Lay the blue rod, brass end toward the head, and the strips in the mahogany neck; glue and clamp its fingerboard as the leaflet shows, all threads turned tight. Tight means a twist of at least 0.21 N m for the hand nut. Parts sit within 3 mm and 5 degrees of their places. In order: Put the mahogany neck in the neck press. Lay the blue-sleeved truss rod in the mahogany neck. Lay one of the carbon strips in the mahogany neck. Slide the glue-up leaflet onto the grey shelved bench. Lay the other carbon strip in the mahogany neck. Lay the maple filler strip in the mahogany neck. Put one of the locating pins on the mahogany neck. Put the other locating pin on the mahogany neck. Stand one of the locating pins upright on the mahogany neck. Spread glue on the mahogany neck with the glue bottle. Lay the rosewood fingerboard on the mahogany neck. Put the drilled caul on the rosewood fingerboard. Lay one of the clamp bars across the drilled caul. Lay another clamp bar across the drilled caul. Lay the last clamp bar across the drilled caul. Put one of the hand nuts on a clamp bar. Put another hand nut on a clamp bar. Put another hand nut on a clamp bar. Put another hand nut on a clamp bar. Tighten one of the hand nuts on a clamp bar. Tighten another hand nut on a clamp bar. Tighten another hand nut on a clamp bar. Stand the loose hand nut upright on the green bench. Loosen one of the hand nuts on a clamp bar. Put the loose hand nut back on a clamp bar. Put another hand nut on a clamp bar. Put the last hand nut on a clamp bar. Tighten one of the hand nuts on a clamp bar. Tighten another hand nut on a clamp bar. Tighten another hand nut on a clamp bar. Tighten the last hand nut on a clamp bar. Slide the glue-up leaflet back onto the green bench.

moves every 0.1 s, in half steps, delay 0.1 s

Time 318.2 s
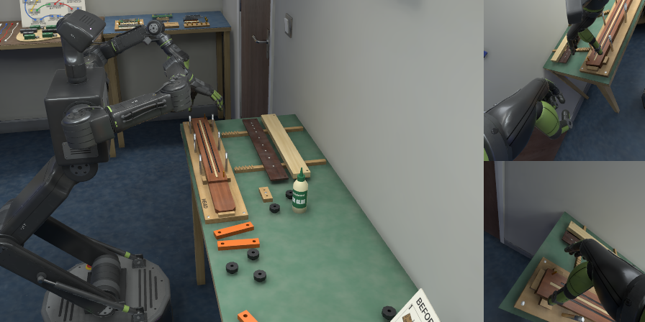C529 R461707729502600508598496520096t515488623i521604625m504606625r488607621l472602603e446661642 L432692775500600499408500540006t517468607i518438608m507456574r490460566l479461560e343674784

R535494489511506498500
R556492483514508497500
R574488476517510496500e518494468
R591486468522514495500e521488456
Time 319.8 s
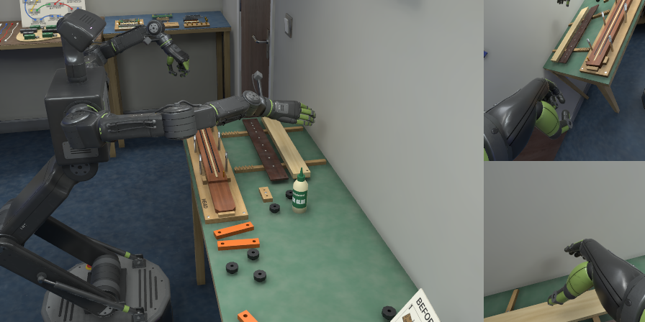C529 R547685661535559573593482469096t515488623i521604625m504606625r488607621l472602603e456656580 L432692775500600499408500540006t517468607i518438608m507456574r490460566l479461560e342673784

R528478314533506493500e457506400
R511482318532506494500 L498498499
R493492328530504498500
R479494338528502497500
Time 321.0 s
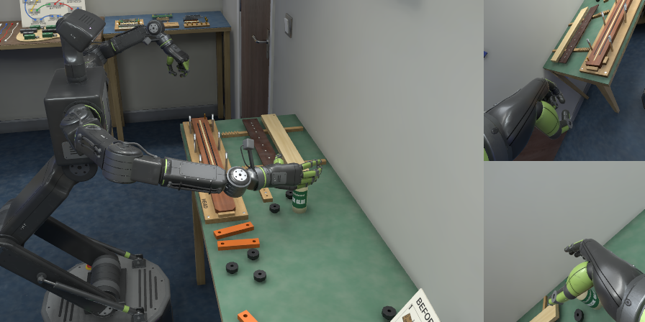C529 R539681574541511590591499459096t515488623i521604625m504606625r488607621l472602603e425662534 L432692775500600499408500540006t517468607i518438608m507456574r490460566l479461560e342673784

R491500485
hold
hold
R499498502
hold
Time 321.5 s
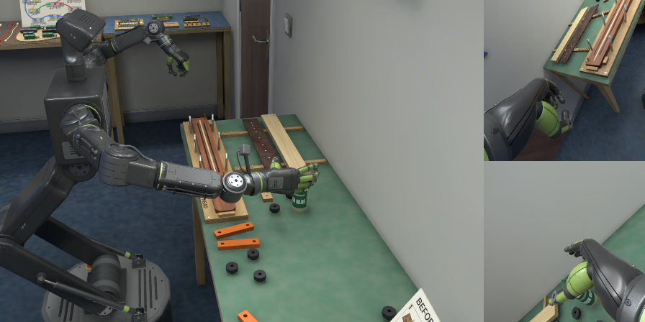C529 R538682571541509591591500459096t515488623i521604625m504606625r488607621l472602603e422663532 L432692775500600499408500540006t517468607i518438608m507456574r490460566l479461560e342673784

R497498501
hold
R499498502
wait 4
Rt500502501i500499500m500498500r500498500l500502499
R498506499t500517502i500488501m500487500r500487500l500494504
R498518499
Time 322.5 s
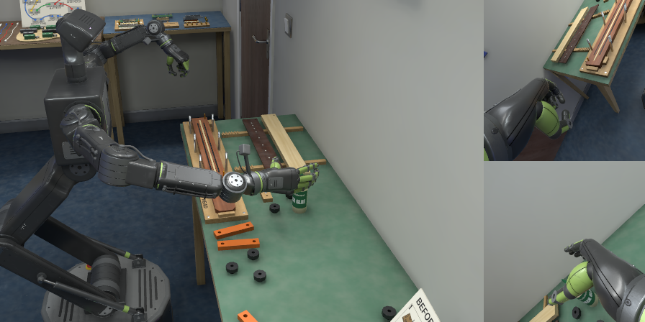C529 R538682571541509591591500459096t515488623i521603625m504606625r488606621l472602603e422663532 L432692775500600499408500540006t517468607i518438608m507456574r490460566l479461560e342673784

R498534499i500491499m500488500r500488500
R497552501t500503500i500499499m500495500l500494503
R496570500t500501499i500497499m500496500r500495500l500494502
R497578498500498500500t500505500i500499500m500499500l500496502
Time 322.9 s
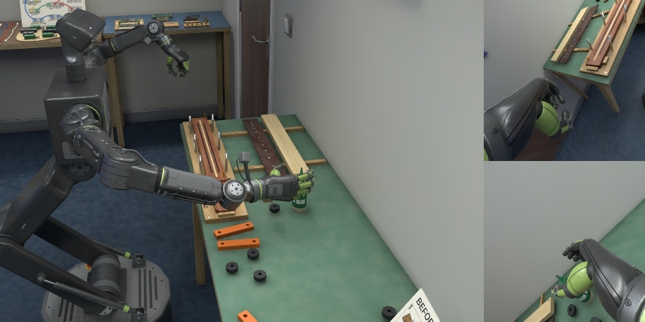C529 R538689571541509591591500459071t515505625i521591625m504591625r488591622l472595607e423667533 L432692775500600499408500540006t517468607i518438608m507456574r490460566l479461560e342673784

R497574498t500501500i500498500m500498500
R498560499
R497540501t500498500
R498524499i500499500
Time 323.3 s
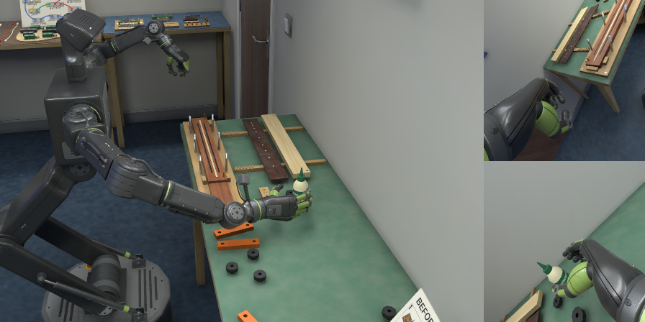C529 R537705571540509591591500460067t515506625i521589625m504589625r488589621l472591609e426674535 L432692775500600499408500540006t517468607i518438608m507456574r490460566l479461560e342673784

hold
hold
R497498501
hold
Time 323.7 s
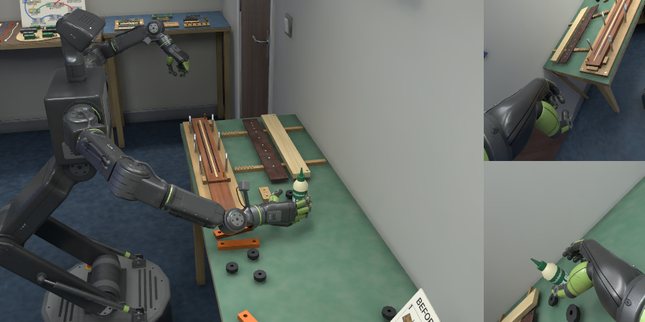C529 R537709571540509591591500459068t515506624i521588625m504588625r488589621l472591609e427675536 L432692775500600499408500540006t517468607i518438608m507456574r490460566l479461560e342673784

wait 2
R504504509
R509510520
R516516534499502502500
R520518543
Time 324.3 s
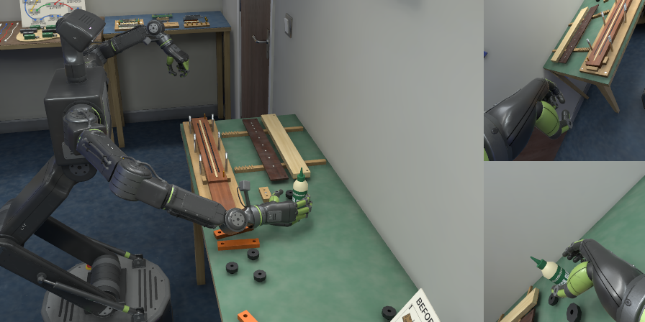C529 R538710573540509591591500459068t515505624i521588625m504588625r488589621l472591609e428676537 L432692775500600499408500540006t517468607i518438608m507456574r490460566l479461560e342673784

R520516551
R522510547t500504500i500495500m500495500r500495500l500495501
R522504544l500494501
R518500542t500504500i500495500m500495500r500495500l500495500
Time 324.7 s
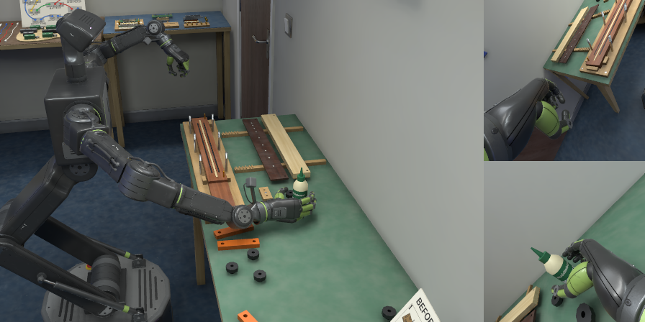C529 R543714583541510591591500459066t515506624i521587625m504587625r488588621l472589609e433679541 L432692775500600499408500540006t517468607i518438608m507456574r490460566l479461560e342673784

R514500535t500504500i500496500m500496500r500496500l500497500
R510498525t500504500
R506496513t500504500i500498500m500499500l500499500
Rt500502500m500499500
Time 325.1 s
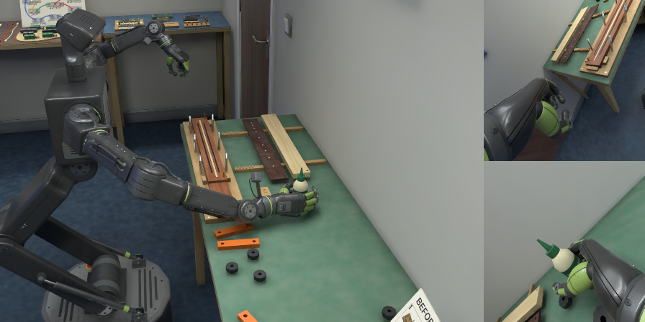C529 R546714591541510591591500459055t515511624i521581625m504581625r488582621l472584610e436681545 L432693775500600499408500540006t517468607i518438608m507456574r490460566l479461560e342673784

Rt500505500i500497500m500498500
Rt500504500i500495500m500495500r500495500l500496500
Rt500504500i500495500m500495500
Rt500504500i500495500m500495500r500495500l500496500
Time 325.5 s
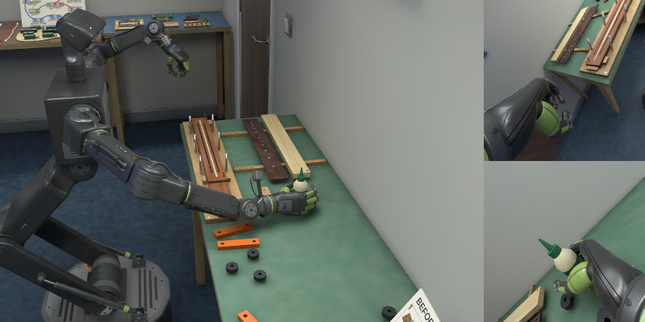C529 R547714591541510591591500458046t515517625i521577625m504578625r488579621l472581609e437681545 L432692775500600499408500540006t517468607i518438608m507456574r490460566l479461560e342673784

Rt500504500i500495500m500495500r500495500l500496500
Rt500504500i500495500m500495500r500495500l500496500
Rt500504500i500495500m500495500r500495500l500496500
Rt500504500i500495500m500495500r500495500l500496500
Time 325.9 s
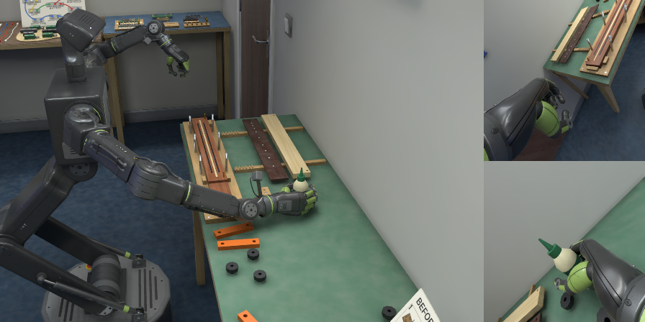C529 R547714592541510591591500459035t515521625i521571625m504571625r488572621l472576609e437681545 L432693775500600499408500540006t517468607i518438608m507456574r490460566l479461560e342673784

Rt500504500i500495500m500495500r500495500l500495500
Rt500505500i500495500m500495500r500495500l500495500
Rt500505500i500495500m500495500r500495500l500501500
Rt500505500i500495500m500495500r500495500
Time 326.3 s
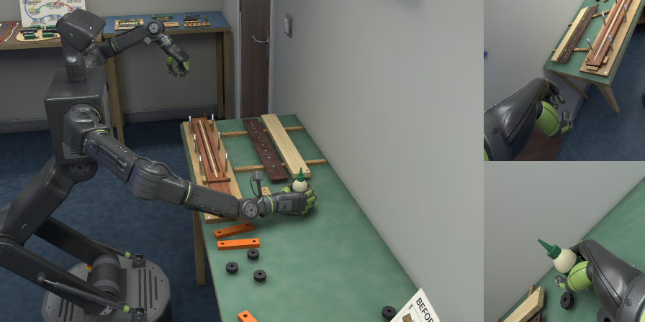C529 R547714591541510591591500459024t515526625i521564625m504565625r488566621l472570609e437681545 L432693775500600499408500540006t517468607i518438608m507456574r490460566l479461560e342673784

Rt500505500i500495500m500495500r500495500
Rt500505500i500495500m500495500r500495500
Rt499500500i501500500m500495500r500495500
Rm500495500r500495500
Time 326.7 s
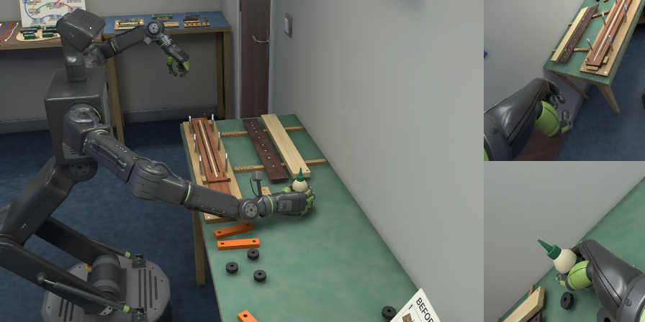C529 R547714591541510591591500459015t515530625i521560626m504559625r488560622l472573609e437681545 L432693775500600499408500540006t517468607i518438608m507456574r490460566l479461560e342673784

Rm500495500r500495500
Rm500495500r500495500
Rt500503500i499499500m499500500r500499500
Rt501510498i499495499m500500499r500498499
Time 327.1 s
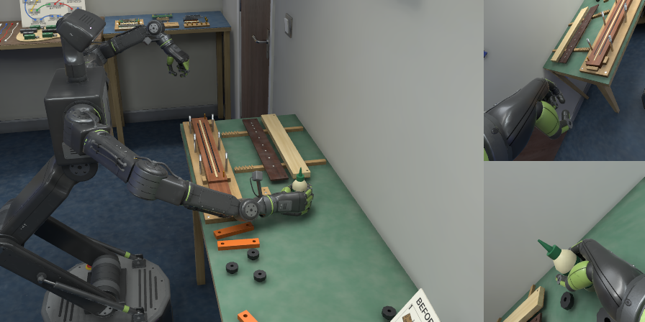C529 R547714591541510591591500459013t515529625i522561626m504553625r488555622l472573609e437681545 L432693775500600499408500540006t517468607i518438608m507456574r490460566l479461560e342673784

Rt501516495i499492497m500499498r500497499l501499500
Rt501518494i500491497m500497498r500496499
Rt501515495r501496498
Rt500511497r501495498
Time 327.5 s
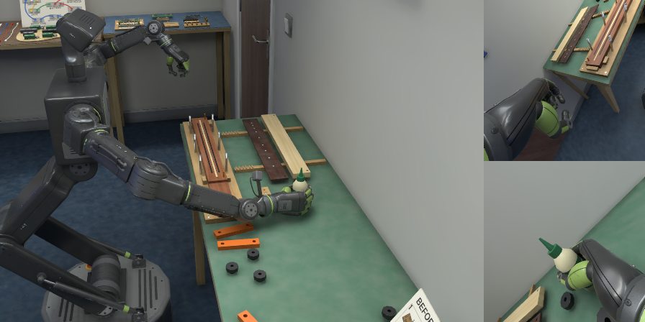C529 R547714592541510591591500459004t516536623i521558624m504552623r487555622l473573609e437681545 L432693775500600499408500540006t517468607i518438608m507456574r490460566l479461560e342673784

hold
Rr500497499
hold
hold
hold
R499498497
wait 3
R498488499
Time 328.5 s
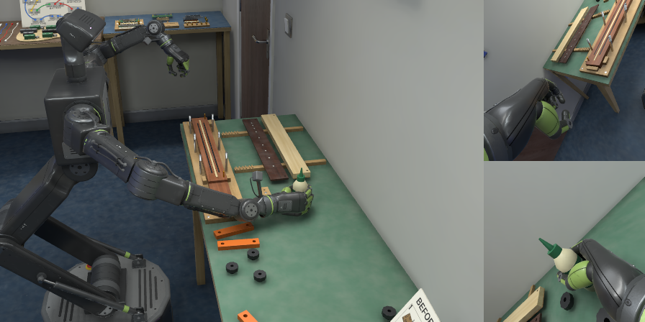C529 R547714591541510591591500459004t516535623i521558624m504551623r487555621l473572609e437681545 L432693775500600499408500540006t517468607i518438608m507456574r490460566l479461560e342673784

R498476499r501496498
R498456499
R497446498
R496452500
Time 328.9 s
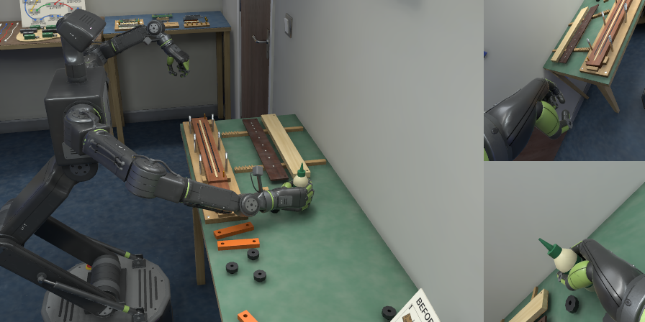C529 R547708591541510591591500458004t515536623i521558624m504551623r488554621l473572609e436679544 L432693775500600499408500540006t517468607i518438608m507456574r490460566l479461560e342673784

R498468499498500499500
R500484500t500511497r500498499
hold
hold
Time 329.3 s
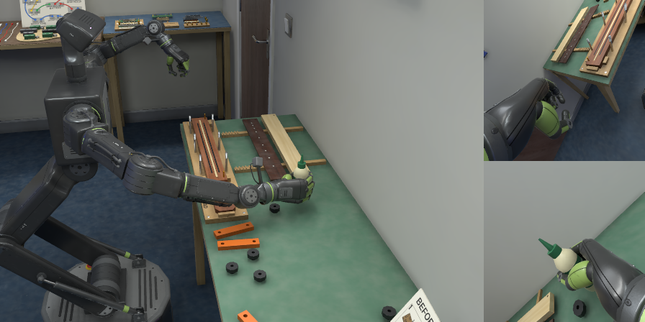C529 R547703591541510590591500458004t515536623i521558624m504551623r488555621l473572609e435676542 L432692775500600499408500540006t517468607i518438608m507456574r490460566l479461560e342673784

hold
hold
hold
R497496501
L497498501
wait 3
B498503500
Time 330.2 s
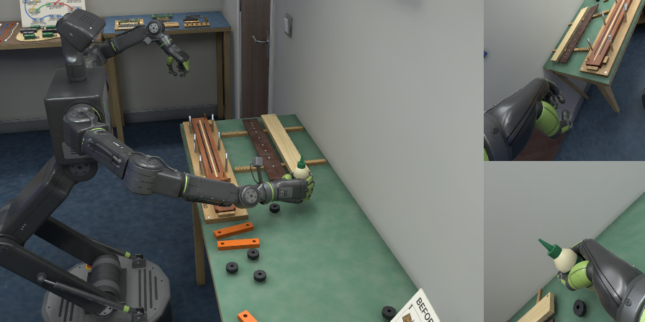C529 R547703591541510590591500459004t515536623i521558624m504551623r488555621l473572609e435676542 L432693775500600499408500540006t517468607i518438608m507456574r490460566l479461560e342673784

B492510501
L494500501 B483521501
B474531502
B468540503
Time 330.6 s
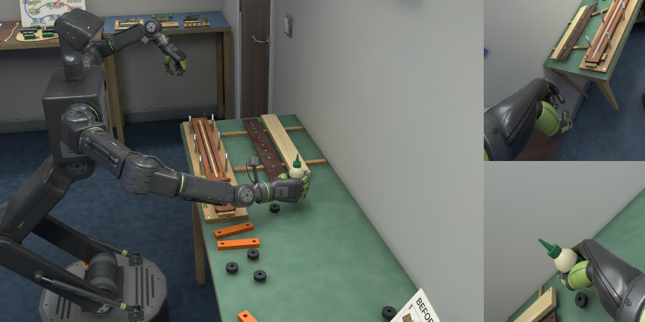C529 R542704596541510591591500459004t515536623i521558624m504551623r488555621l473572609e431675546 L427692779499600500408500540006t517468607i518438608m507456574r490460566l479461560e338674788

B464545503
B462547503
B462546503
B465543503
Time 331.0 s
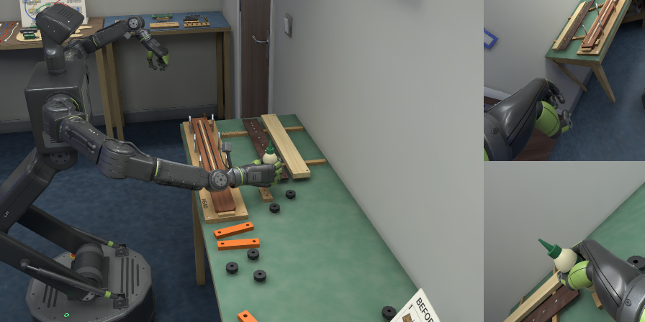C529 R522702615540510591591499460004t515536623i521558624m504551623r488555621l473572609e413675562 L405693798500600499408500539006t517468607i518438608m507456574r490460566l479461560e318674803

B470537502
B477529502
L503496495 B485519501
hold
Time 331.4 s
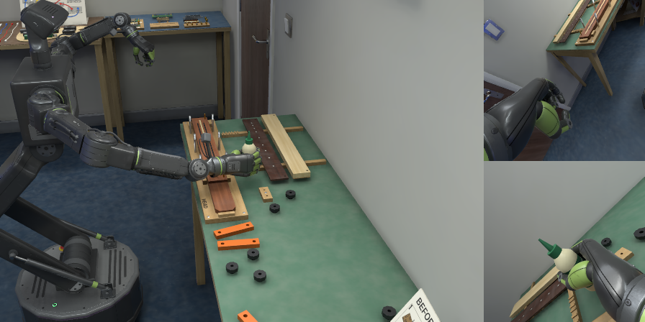C529 R507702629540510591592499460004t515536623i521558624m504551623r488555621l473572609e398676576 L389693811500600499408501538006t517468607i518438608m507456574r490460566l479461560e302673817

hold
hold
Rt501510497i499493497
hold
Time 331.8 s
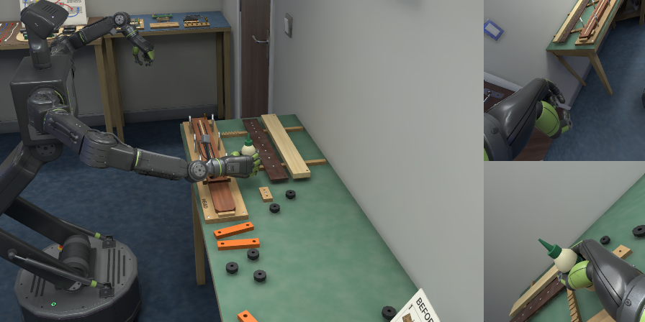C529 R508703628540510591592500460004t515536623i521558624m504551623r488555621l473572609e397676578 L390692810500600500408500538006t517468607i518438608m507456574r490460566l479461560e300673818

hold
hold
hold
hold
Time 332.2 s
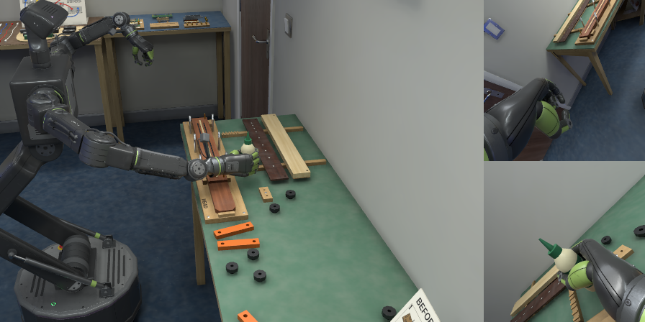C529 R507702629540510591592499460002t515536623i520556623m504551623r488555621l473572609e397676578 L389693811500600499408500538006t517468607i518438608m507456574r490460566l479461560e300673818

R498486499 L498488499
R498472499 L499476497
R496448500 L510462488
R495430504503500502500 L528456475500502500500
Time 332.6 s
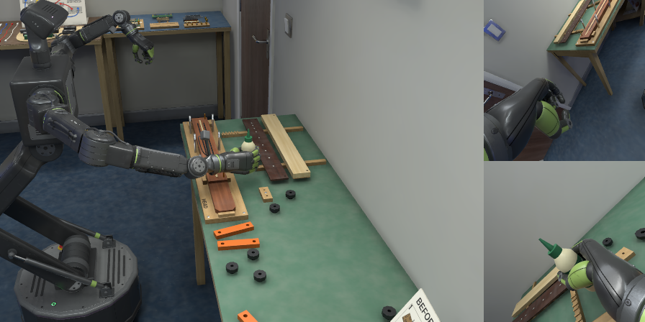C529 R508699629540510591592500460002t515536623i520556623m504551623r488555621l473572609e396674577 L390690810500600499408500538006t517468607i518438608m507456574r490460566l479461560e301673819

R490422520517500511500 L555468454500504500500
R481430542534498521500 L577486435500506500500
R469456568554496534500t501509498i500495499 L587498425500506500500
R461484584566494542500 L586500427501506498500
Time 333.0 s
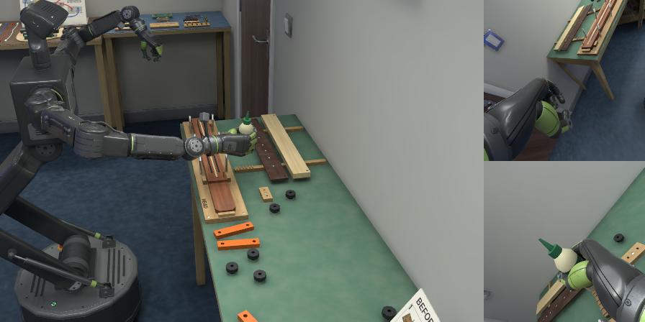C529 R505684635538498592591517463002t515536623i520556623m504551623r488555621l473572609e394667575 L403684799499600499409500541006t517468607i518438608m507456574r490460566l479461560e312666820

R467500571553494536500 L567500443
R475500551536496525500e499530502 L543498461501502498500
R477496540529498518500e502512504 L531498470e518494497
R477498540527498517500e507490507 L530498472498502499500e533480493
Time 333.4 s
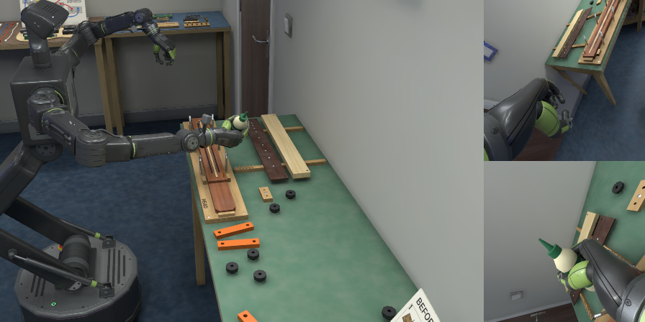C529 R499683649539474589583551478004t515535623i521557624m504551623r488555621l473572609e394673575 L417685788499600500410499544006t517468607i518438608m507456574r490460566l479461560e327659820

R480498539527498517500e514478509 L533498474
R474502557540498530500e516476515 L548496462500504500500e522490495
R463500581558496544500e522478521 L570498442501506498500e576474477
R455502597568496553500 L577500435500506500500e586470469
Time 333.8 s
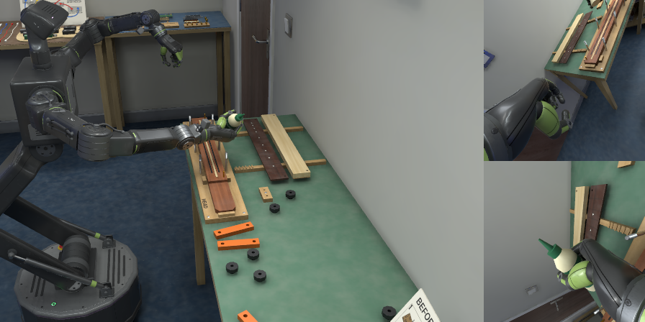C529 R494683659543459580572569496004t515536623i521557624m504551623r488555621l473572609e396670577 L426684781500600499411500546006t517468607i518438608m507456574r490460566l479461560e335656818

R453502600571496556500 L567502443500506500500
R450500601569494560500 L542508463
R449496603568492562500 L518512483
R449494603566492561500 L502512497
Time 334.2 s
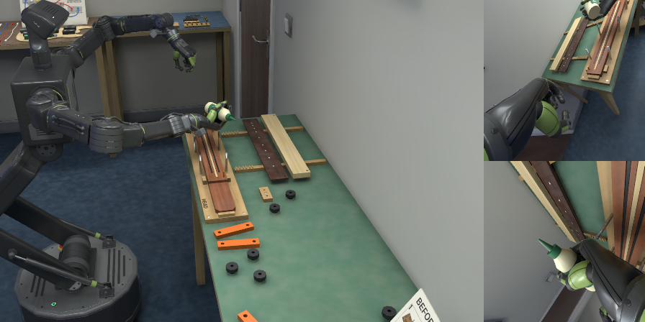C529 R485683680562447557536585539003t515536623i521557624m504551623r488555621l473572609e402668583 L439686770499600500413499549006t517468607i518438608m507456574r490460566l479461560e350651812

R450494601563492561500
R453494600563492566500
R454492599560492566500
R452490598559492568500 L497498498
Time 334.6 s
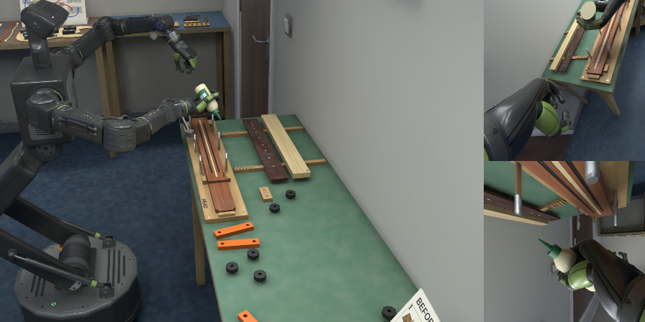C529 R475683702584460538496564577003t515536623i521557624m504551623r488555621l473572609e409672594 L440687770500600499413500549006t517468607i518438608m507456574r490460566l479461560e351652812

R452490595557492567500e527530562
R455492590554490565500e522540563
R460496581550492560500e516544560
R472512560538494545500
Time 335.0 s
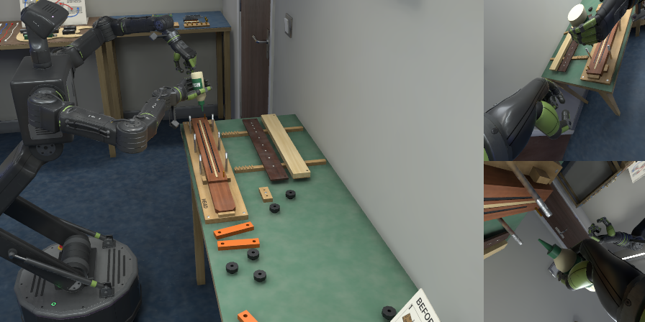C529 R465683722594491533469519593003t515536623i521557624m504551623r488554620l473572609e415679607 L439687771500600499413500549006t517468607i518438608m507456574r490460566l479461560e351652812

R482532536523496527500
R491538514511498512500
R494532501
R497518498
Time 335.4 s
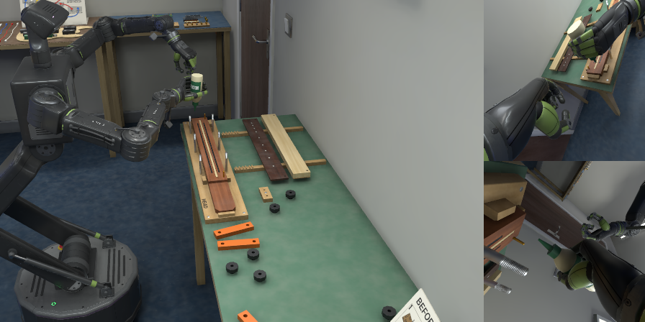C529 R462691729594504534466498594004t515536623i521557624m504551623r488554620l473572609e415690614 L439688771500600499413500549006t517468607i518438608m507456574r490460566l479461560e351652812

hold
L498498499
hold
hold
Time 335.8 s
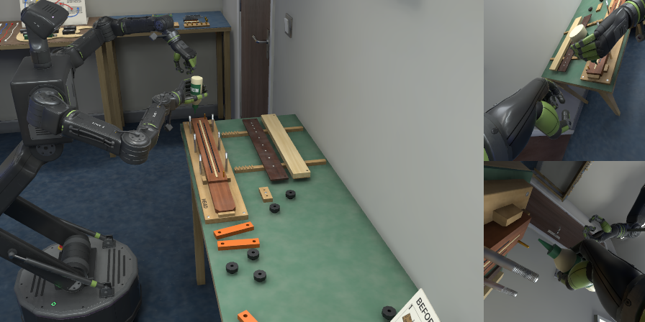C529 R462692729594503535465498594004t515536623i521557624m504551623r488554620l473572609e414693614 L439688771500600499413500549006t517468607i518438608m507456574r490460566l479461560e351652812

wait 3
R499496494 L498496496
hold
hold
L499498497
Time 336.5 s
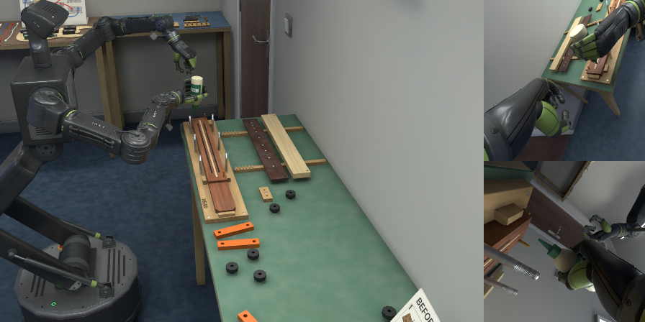C529 R462692729594503535465498594004t515536623i521557624m504551623r488554620l473572609e414692614 L439687770500600499413500549006t517468607i518438608m507456574r490460566l479461560e351652812

L499498497
R498500499
R497506501
R495514504
R495522508499500502500
R495524508
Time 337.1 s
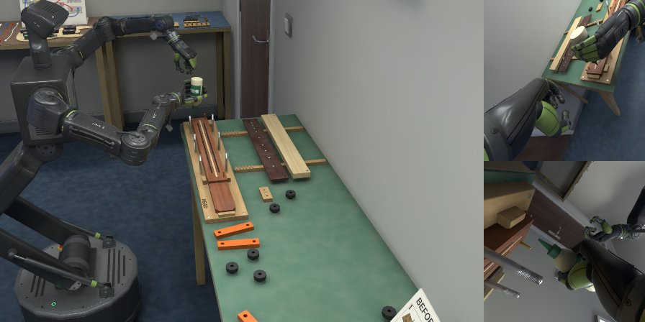C529 R462694730594503535465498594004t515536623i521557624m504551623r488554620l473572609e414694615 L440688770500600499413500549006t517468607i518438608m507456574r490460566l479461560e351652812

R497520505
R497512501
R500502488
R502500475
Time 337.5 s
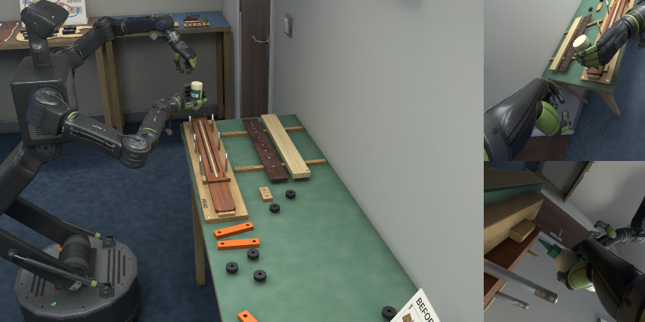C529 R461699731594504535465499594004t515536623i521557624m504551623r488554620l473572609e413698616 L440688770500600499413500549006t517468607i518438608m507456574r490460566l479461560e351652812

R505498458
R508496446
R511496438
R510498435
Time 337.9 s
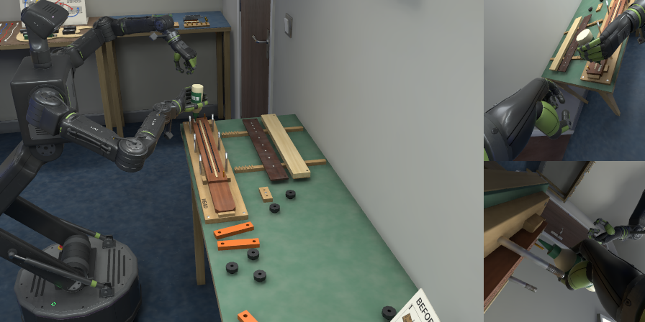C529 R463699724594504535465498594004t515536623i521557624m504551623r488554620l473572609e411697609 L440688770500600499413500549006t517468607i518438608m507456574r490460566l479461560e351652812

R510498435
R512496436
R512496436
R510498435
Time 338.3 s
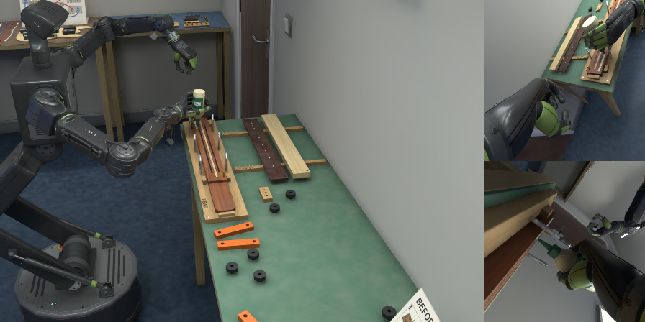C529 R466699710594504535465498594004t515536623i521557624m504551623r488554620l473572609e407695598 L440688770500600499413500549006t517468607i518438608m507456574r490460566l479461560e351652812

R509500437
R512498436497502501500
R511496438
R511496438500504500500
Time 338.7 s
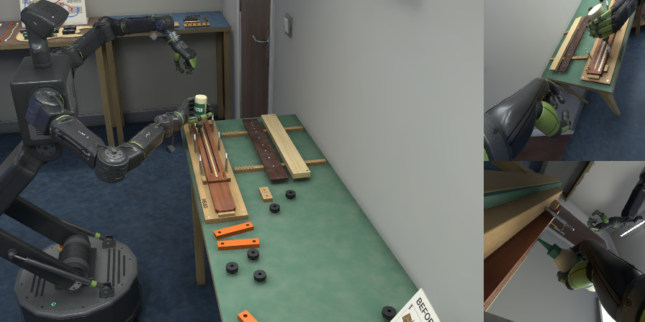C529 R469699696594505534466499594004t515536623i521557624m504551623r488554620l473572609e401693588 L440688770500600499413500549006t517468607i518438608m507456574r490460566l479461560e351652812

R509498437500504500500
R509498437498506499500
R511496438498508499500
R510498440500510500500
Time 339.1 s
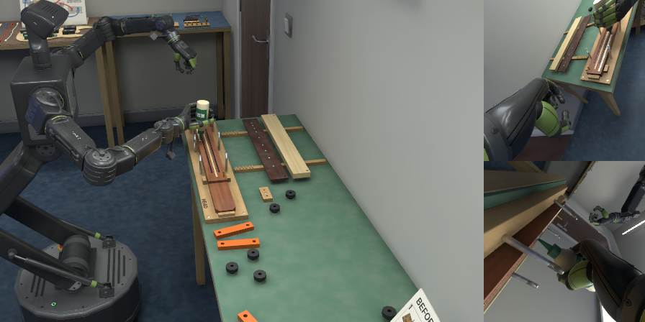C529 R471699683595504531469499595004t515536623i521557624m504551623r488554620l473572609e394691579 L440688770500600499413500549006t517468607i518438608m507456574r490460566l479461560e351652812

R510498440500512500500
R510498440497514501500
R511498438497514501500t499510497
R511498438498514499500
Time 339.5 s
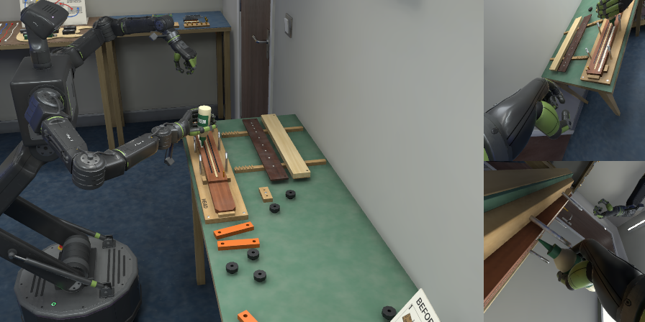C529 R474699669597505523477500597004t515536623i521557624m504551623r488554620l473572609e388690573 L440688770500600499413500549006t517468607i518438608m507456574r490460566l479461560e351652812

R510498440498514499500
R510498440497514501500
R510498440497514501500
R510498440498514499500
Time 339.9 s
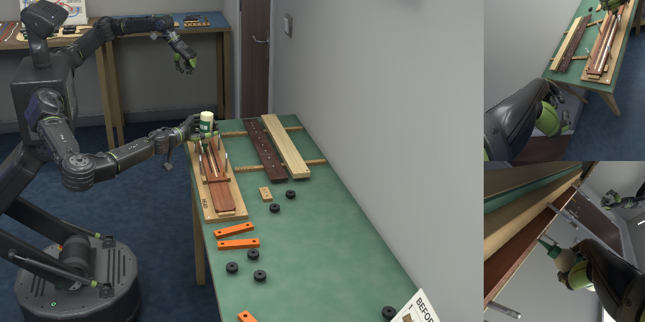C529 R477700656599505513487502599003t514536623i521557624m504551623r488554620l473572609e382689569 L440687770500600500413500549006t517468607i518438608m507456574r490460566l479461560e351652812

R510498440498514499500
R510498440498514499500
R510496440498514499500
R508498439497514501500t501509498
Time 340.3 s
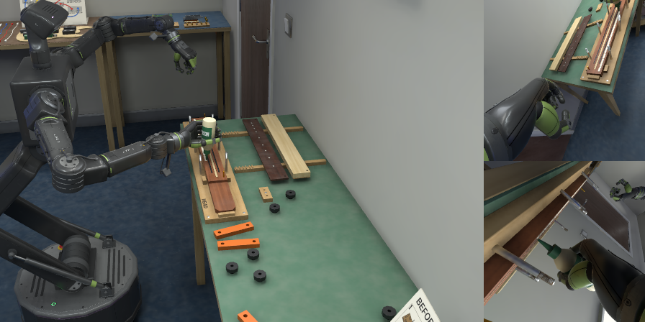C529 R480700642600504503497503600003t514536623i521557624m504551623r488554620l473572609e377688565 L440687770500600500413500549006t517468607i518438608m507456574r490460566l479461560e351652812

R508496439497514501500
R510496440498514499500
R510498440498516499500
R509498442497516501500
